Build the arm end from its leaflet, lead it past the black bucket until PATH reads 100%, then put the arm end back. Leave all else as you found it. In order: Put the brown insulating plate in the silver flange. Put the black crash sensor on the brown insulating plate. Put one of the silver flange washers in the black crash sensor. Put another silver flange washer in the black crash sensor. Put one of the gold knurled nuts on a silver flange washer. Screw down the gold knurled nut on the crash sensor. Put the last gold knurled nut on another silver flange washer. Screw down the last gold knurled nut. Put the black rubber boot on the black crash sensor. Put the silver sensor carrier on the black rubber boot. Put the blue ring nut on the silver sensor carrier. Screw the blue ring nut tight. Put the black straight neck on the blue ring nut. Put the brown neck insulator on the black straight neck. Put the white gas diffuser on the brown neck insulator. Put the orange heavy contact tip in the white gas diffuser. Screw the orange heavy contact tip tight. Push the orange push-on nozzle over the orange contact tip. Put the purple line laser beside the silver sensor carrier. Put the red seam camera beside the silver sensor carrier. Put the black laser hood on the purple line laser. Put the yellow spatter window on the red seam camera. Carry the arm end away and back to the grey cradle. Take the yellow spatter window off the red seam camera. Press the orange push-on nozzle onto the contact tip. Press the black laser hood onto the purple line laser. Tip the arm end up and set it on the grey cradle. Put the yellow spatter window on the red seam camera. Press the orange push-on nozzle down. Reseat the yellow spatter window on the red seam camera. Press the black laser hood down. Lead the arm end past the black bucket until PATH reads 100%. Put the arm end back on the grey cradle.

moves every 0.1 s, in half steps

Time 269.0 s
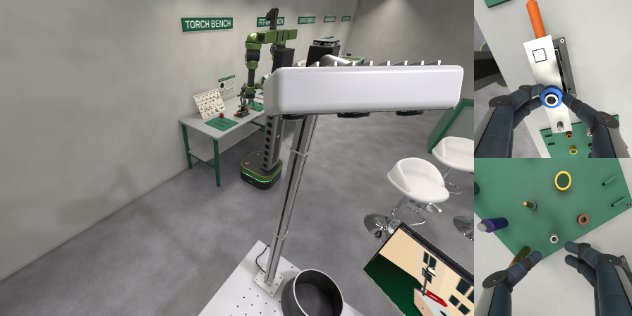C536 R546742925500600500538500408034t500474645i512526646m488525647e600665839 L520728862500600499455501589026t500521645i512479646m488477646e535664761

L501498496503518499500t500501500i500498500m500498500
L501498496500458500500t500502500i500497500m500497500
L502498494500408500500t500502500i500496500m500496500
L501498496500372500500t500504499i500494500m500496500
L499498497501348503500t500504499
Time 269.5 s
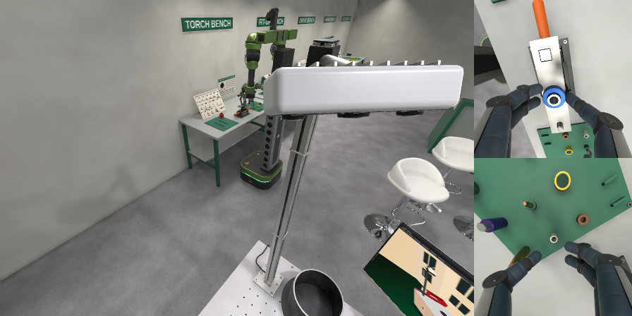C536 R546742925500600500538500408034t500474645i512526646m488525647e600665839 L520729862501600498437502578036t500528646i512475647m488473647e535664763

L498498499501336503500m500499500
L497496501501330506500
L497496501499328504500t500500501
L498494499499336504500t500497501i500505500m500504500
L497494498498378503500t500492501i500511500m500511500
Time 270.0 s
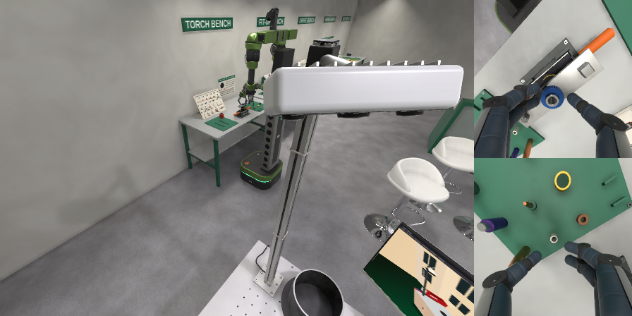C536 R546742925500600500538500408034t500474645i512526646m488525647e600665839 L519729862501600501402502481042t500532646i512473647m488473647e536659780

L499496494t500495498i500503499m500503499
L501498491497468501500t500490496i500507497m500504498
L504500488497496501500t500484494i500513495m500506497
L502500490498544499500t500484495m500507498
L503502492498596499500t500484496i500516496m500507499
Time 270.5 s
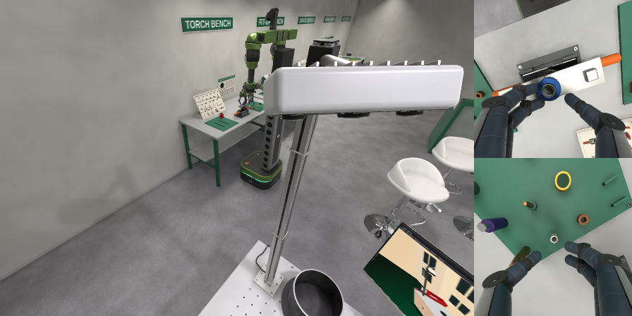C536 R546742925500600500538500408034t500474645i512526646m488525647e600665839 L519728862500600500410500456031t500525644i512470647m488482644e536657784

L502502494498636499500i500518496m500505499
L500502493498660499500t500491498i500518496m500505499
L500500490500668500500i500518496m500506499
L498500489500672500500i500518496
L495502489502664501500t500491497m500506498
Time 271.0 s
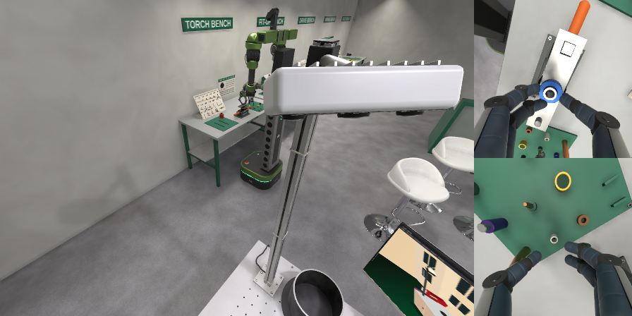C536 R546742925500600500538500408034t500474645i512526646m488525647e600665839 L520728863502600499412502548022t500519643i512474647m488485644e536662769

L494502488503654502500
L494502491505624503500t500494498i500507498m500502499
L494502491506582502500t500498500i500498500m500498501
L493502493503524502500t500500499i500497500m500497501
L493502493502460501500t500501500i500496500m500496501
